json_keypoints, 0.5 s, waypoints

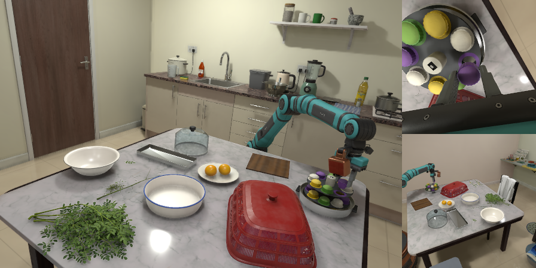R 746 636 155, 0 0 -100, 39 92 0, 38. Base. Camera 1876 662 654, -79 -51 -34, -57 82 9
{"arm": {"points": [745.7, 635.8, 275.0, 734.7, 609.3, 154.9, 757.6, 663.1, 155.2]}, "base": [0.0, 0.0, 0.000]}

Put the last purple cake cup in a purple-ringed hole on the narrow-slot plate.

{"arm": {"points": [745.4, 636.7, 243.4, 734.7, 611.0, 123.3, 756.9, 663.2, 123.6]}}
